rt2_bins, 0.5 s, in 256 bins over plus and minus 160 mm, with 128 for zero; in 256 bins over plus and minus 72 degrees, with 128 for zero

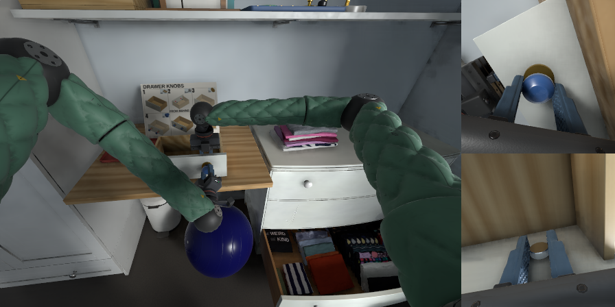R 753 -92 67, 0 0 -100, -14 -99 0, 22. L 692 -81 66, 99 -15 0, 10 61 -79, 37. Base. Camera 149 -26 534, 78 -22 -58, -27 -96 0

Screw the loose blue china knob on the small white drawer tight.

0 128 128 128 128 128 128 255 128 128 128 127 128 128 134 128 128 128
